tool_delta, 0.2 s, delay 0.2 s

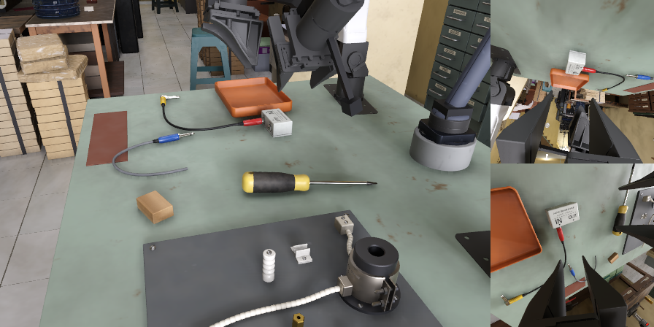R 12 225 775, -5 89 -46, 31 -43 -85, 32. L 91 238 678, -26 68 69, -94 -3 -33, 62. Camera 1157, 0 51 86, 100 0 0

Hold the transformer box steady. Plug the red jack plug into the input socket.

R504500499500502501500 L504499499500502500500
